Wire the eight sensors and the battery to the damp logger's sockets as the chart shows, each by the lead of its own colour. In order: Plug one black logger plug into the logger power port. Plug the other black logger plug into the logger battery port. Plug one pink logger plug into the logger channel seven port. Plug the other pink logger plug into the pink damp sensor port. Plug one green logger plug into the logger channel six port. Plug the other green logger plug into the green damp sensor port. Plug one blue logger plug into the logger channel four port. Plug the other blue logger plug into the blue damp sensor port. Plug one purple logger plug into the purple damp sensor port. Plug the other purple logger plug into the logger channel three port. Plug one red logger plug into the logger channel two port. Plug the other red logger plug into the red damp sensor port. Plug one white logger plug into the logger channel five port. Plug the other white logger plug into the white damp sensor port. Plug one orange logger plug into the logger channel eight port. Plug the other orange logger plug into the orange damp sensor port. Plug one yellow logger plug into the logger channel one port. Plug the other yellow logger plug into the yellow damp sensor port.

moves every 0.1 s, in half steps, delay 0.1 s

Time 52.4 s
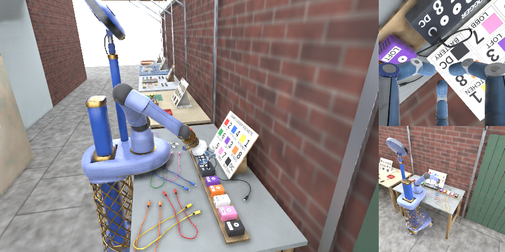C522 R526657517549581531566442548025t500480633i518510632m482510633e431557502

R577468429486516530500
R583488428484516530500
R587506431482516529500e606544490
R586528433482516529500e605572471
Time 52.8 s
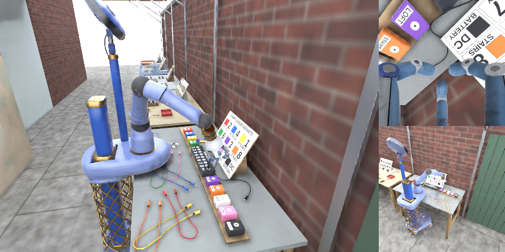C522 R542652501532593519582463545025t500480633i518510632m482510633e453560505

R582548436483516527500e605590473
R576566443483516525500e604604479
R567578450482514521500e596612488
R553584459484512517500e578610495
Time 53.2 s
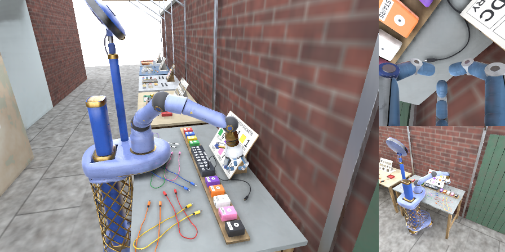C522 R558663487513599506591485538025t500480633i518510632m482510633e475583500

R540584471488510512500e565598502
R528576479490506508500
R517558487
R510540492
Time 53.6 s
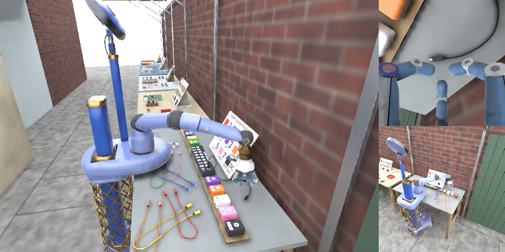C522 R566679481505600498594496533025t500480633i518510632m482510633e486600502

R505526495
R502514498
hold
hold
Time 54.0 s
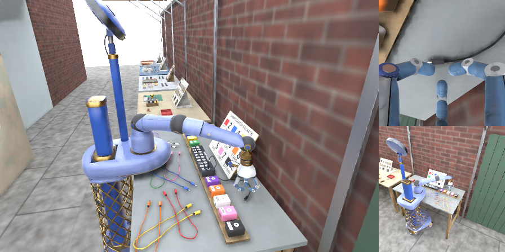C522 R567683480505600497594496533025t500480633i518510632m482510633e487602502

hold
R501514496500498500500
R500528492500496500500
R500540490498494500500
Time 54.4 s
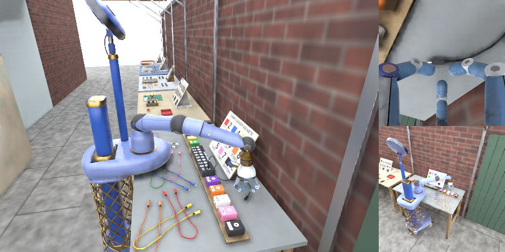C522 R567685480505600497594496535025t500480633i518510632m482510633e487604502

R500546490
R500542492500496500500
R501530496500498500500
R500520498
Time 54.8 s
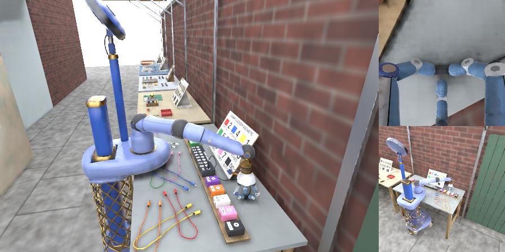C522 R566694478505600497593497538025t500480633i518510632m482510633e488610501

R500512500t500504500i498499500m502498500
R500506500t500506500i496498500m504497500
R500506500m504498500
Rt500503501i496498501m505498500
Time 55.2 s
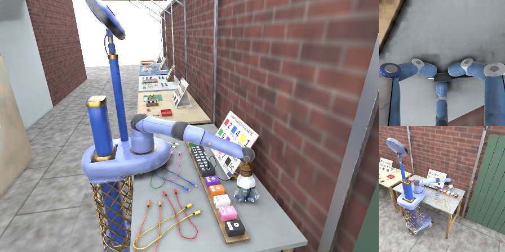C522 R566696478505600497593496537018t500484632i516509632m484509633e489611501

Rt500499500i499499499m502499498
Rt500501498i496498497m505497496
Ri495498497m506497495
Ri496498498m506497497
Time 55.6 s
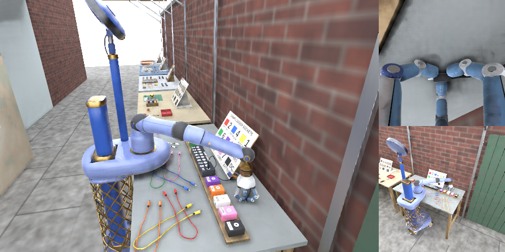C522 R567697478505600497593496537016t500485631i515508631m485508632e489611501

hold
R500498502t500501500m505498497
R500492502
R500480500
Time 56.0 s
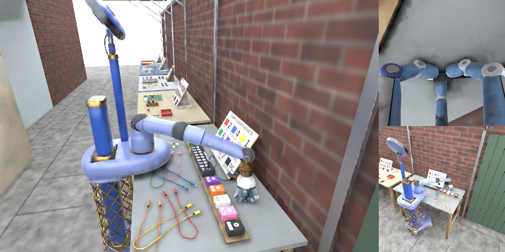C522 R567696478505600497593497537016t500485631i515507631m485508632e488610501

R500470500i496500498
R500468500
R500472500i497500499m504498498
R498484500
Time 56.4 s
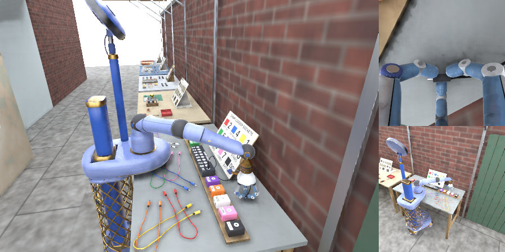C522 R567691478505600497593496537016t500485631i514507631m485508632e488607501

R498494500
hold
hold
R500500500500494500500
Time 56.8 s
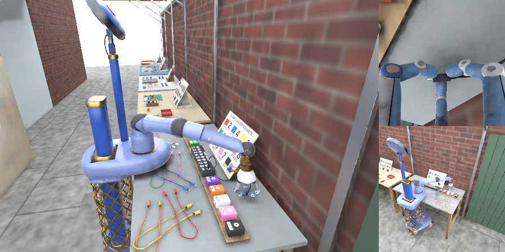C522 R566689478505600497593497537016t500485631i515508632m485508632e488606501

R501500496498486500500
R502500492496476499500
R500500488496464499500
R501502486494452501500i496500498
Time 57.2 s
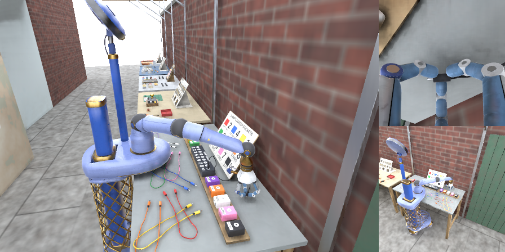C522 R567689476506600496584497554016t500485631i515508632m485508632e487607501

R501500484494446501500m505498497
R503500484492444500500
R501502484492442498500i496499498
R501502484492440500500
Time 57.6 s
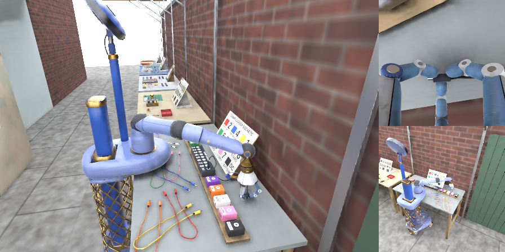C522 R567690472508599494554501584016t500485631i514508631m485508632e486609499

R501500482492442500500
R501500482492444500500
R501502482492446498500
R502508480493454497500
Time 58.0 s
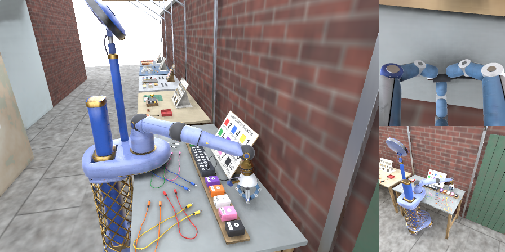C522 R567690469510599492519506598016t500485631i514508631m485508632e486610498

R502514478493464497500
R501518476491476494500
R502518478491488492500
R501514484495496493500
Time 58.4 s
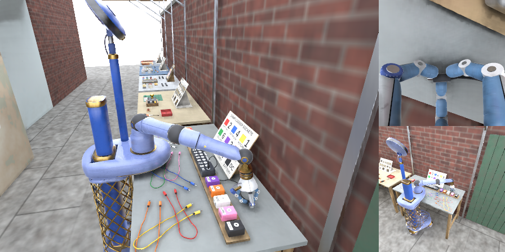C522 R568693464516598489495512599016t500485631i514508631m485508632e483613495

R500512490497498495500e497498495
hold
hold
hold
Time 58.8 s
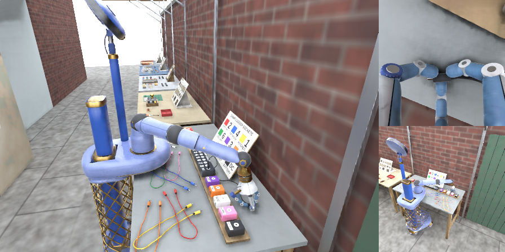C522 R568695462518598488494514599016t500485631i514508631m485508632e483612495

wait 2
Ri497499499m504498498
Rt500501500i499500500m501499500
Rt500499500i501500500m499500500
Rt500498500i501501500m499501500
Rt500498500i502501500m499501500
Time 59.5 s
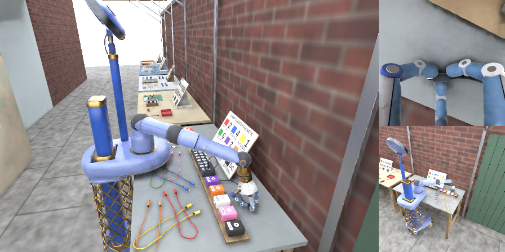C522 R568695462518598488494514599018t500484631i515508632m483508633e483612495

Rt500498500i502502500m499501500
Ri501501500
Rt500498500m499501499
R500498500
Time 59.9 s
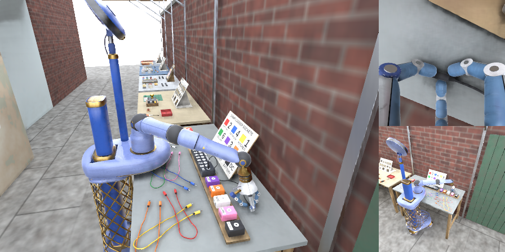C522 R568695462518598488494514599022t500482631i517509632m482509633e483612495

R500490502
R498478502
R496462501i501501500
R495450503t500499501
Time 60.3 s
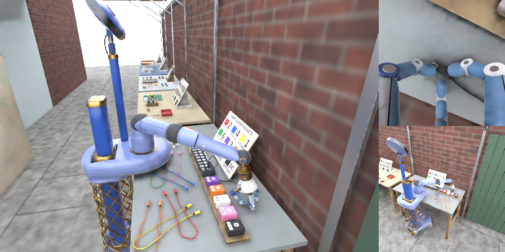C522 R568690462519597487494514599023t500481631i517509632m482509632e481609494

R495444505i501501501
R495446505m500501501
R495458503
R498472502
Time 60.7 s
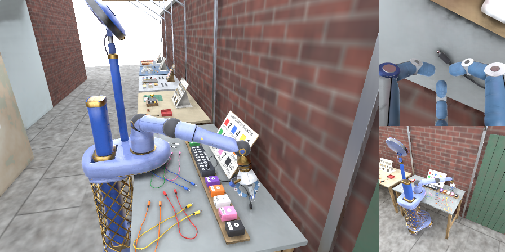C522 R567679463519597487494514599025t500480632i518510633m482510633e479602494

R500486502
hold
hold
hold
R498490500
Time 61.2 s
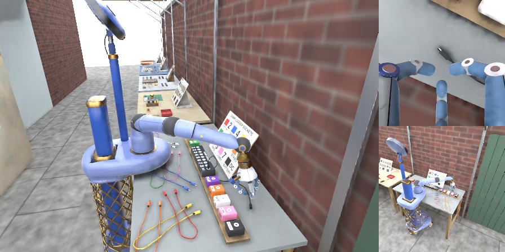C522 R567678463518597488494514599025t500480632i518510633m482510633e479601494

R498476502
R495456503
R495438503
R496420501
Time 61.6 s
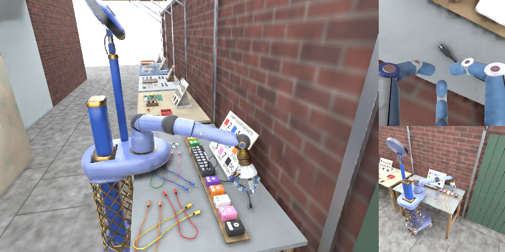C522 R566671464519597487494514599025t500480632i518510633m482510633e477597495

R498410502
R500414502
R500424502
R500448500
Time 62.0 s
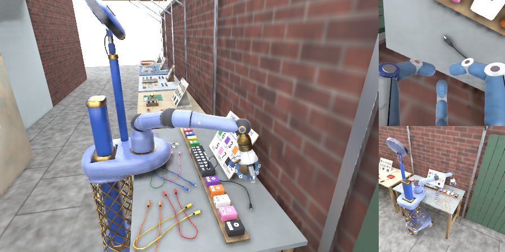C522 R566652464519597487495514599025t500480632i518510633m482510633e477590497

R500468500
R502484502
hold
R500500500
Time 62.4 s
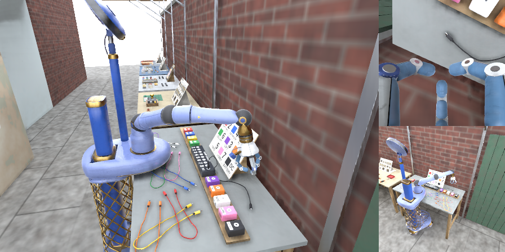C522 R566646464518597487494514599025t500480632i518510633m482510633e478589499

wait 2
R498498500
R494490499502500498500
R490478500505502495500
R483466503507504493500
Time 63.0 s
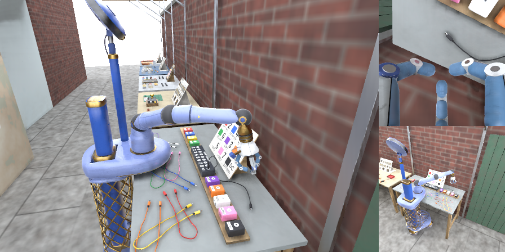C522 R565645464519597488495513599025t500480632i518510633m482510633e476587498

R477454504508506491500
R473444505508506489500
R466432510511508488500
R456420516511508488500
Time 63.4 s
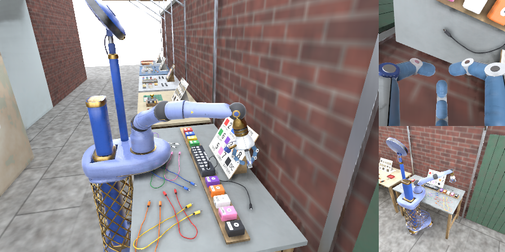C522 R560634465526596493500507600025t500480632i518510633m482510633e465580495

R449412523511508488500
R441406531511506488500e417452498
R433404542508506489500e411450505
R427408553508508491500e409446517
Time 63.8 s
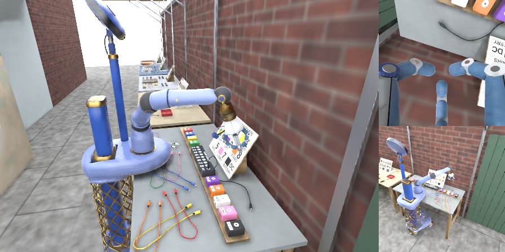C522 R549615471535594497507501600025t500480632i518510633m482510633e447568495

R419416570505508495500e406442531
R415430583502506500500
R413452591499506506500
R412476597498510512500
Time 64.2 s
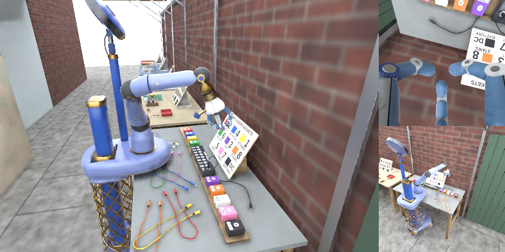C522 R531598487538592496513499599025t500480632i518510633m482510633e427555505

R409504601498514520500e435450581
R408530596495516526500e452452589
R410548585492518531500e467456596
R420554564488520530500e485462597
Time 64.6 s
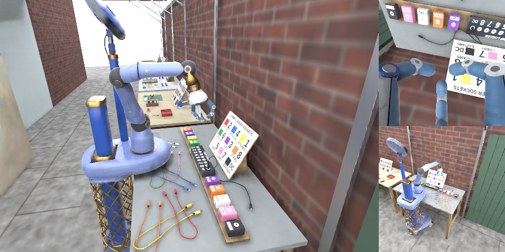C522 R511601507524596487524507597025t500480632i518510633m482510633e414544524

R439548541483520527500e504468596
R462534517475518522500e519472591
R485520495468512516500e530476585
R505512483463506511500e541482575
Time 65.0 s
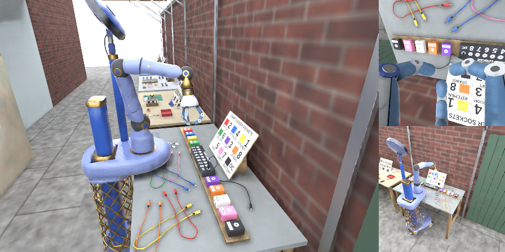C522 R499609513505595469535527590025t500480632i518510633m482510633e417538544

R519512477464500509500e549488562
R525516476469496510500e554494547
R525526474473496513500e561498534
R525536474477494514500e563502522
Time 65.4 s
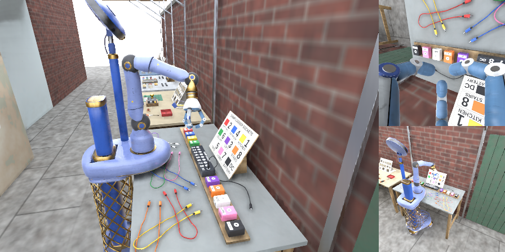C522 R503612508498584446531551580025t500480632i518510633m482510633e429537555

R525544476483492513500
R521552478488492512500
R520556479492492511500e551508487
R518556481498492508500e545510476
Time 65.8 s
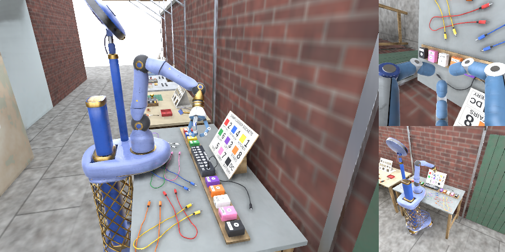C522 R508622502493577437521563575025t500480632i518510633m482510633e442538555

R512556482503492507500e538510471
R511554488503492507500e532510470
R510550492505492505500e526510468
R509544494506492503500e521510467
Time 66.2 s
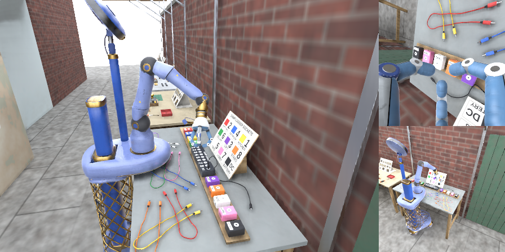C522 R511634499492577437513563576025t500480632i518510633m482510633e450541548

R507540495506494501500e516508469
R505534497508496500500e512508472
R505528497506496499500e507508475
R502520498506496499500e504506480
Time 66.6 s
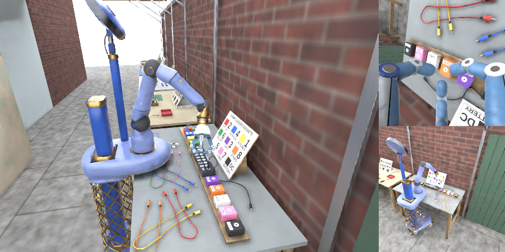C522 R512643498493580441509560580025t500480632i518510633m482510633e453543542

R502514500e503504486
R502510500e502502490
hold
hold
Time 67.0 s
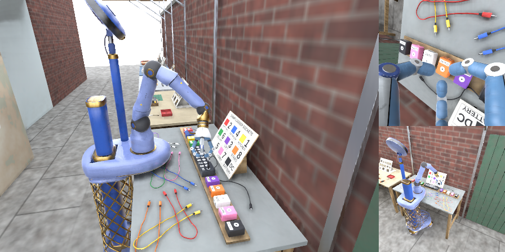C522 R513646498494582442508558581025t500480632i518510633m482510633e454543539

hold
R513496496502500500500
R530492494
R554490486
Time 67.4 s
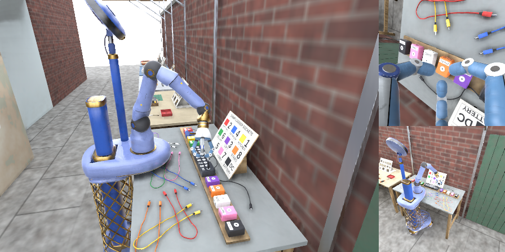C522 R515645498494582443508557582025t500480632i518510633m482510633e455544538

R575492480
R597500474
R608510468
R611526462
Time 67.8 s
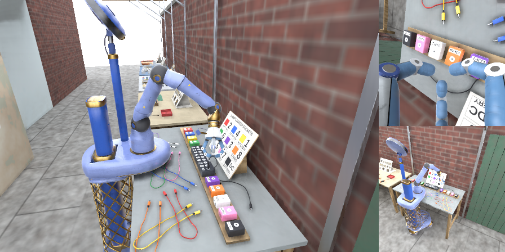C522 R532645493493582444508557582025t500480632i518510633m482510633e469553531

R605540461
R597554460
R589568460e572592473
R577582460e564598476
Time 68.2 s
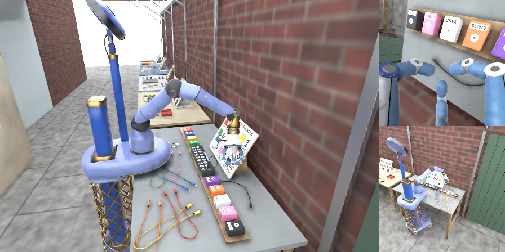C522 R555654484493582444508557582025t500480632i518510633m482510633e487572525

R565590460
R550590463
R539588469
R527576475499498496500
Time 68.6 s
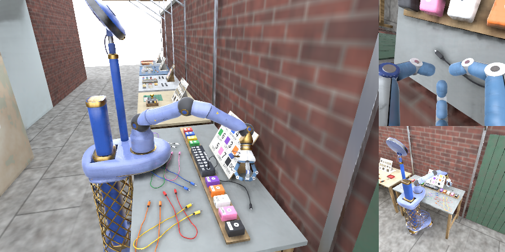C522 R567673476493582444508557582025t500480632i518510633m482510633e498594523

R516560481
R509538487
R505524493
R503510496
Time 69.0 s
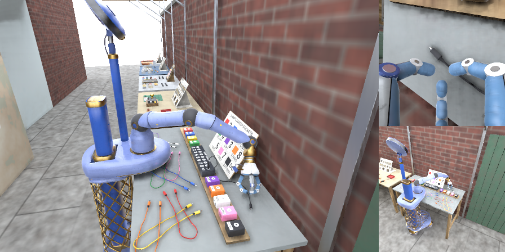C522 R571684473494582444508557582025t500480632i518510633m482510633e501602522

R500504498
hold
hold
R498506487500498500500
